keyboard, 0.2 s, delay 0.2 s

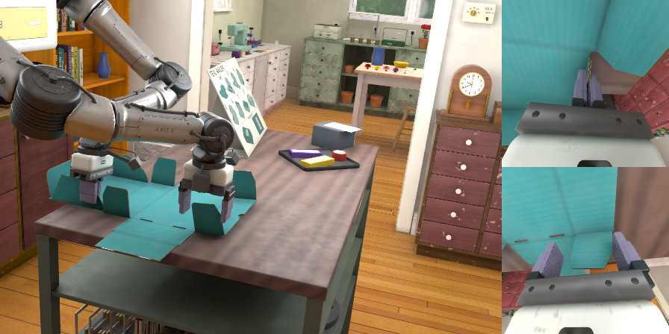R -61 455 1088, -2 100 1, 95 2 -30, 83. L -333 484 1187, -5 99 -12, -30 -13 -94, 2. Base. Camera 1371, 3 31 95, 100 -8 0

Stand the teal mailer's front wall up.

R> a14 r13 w6 i1 j3 x1 L> f1 w4 k8 j3 x2
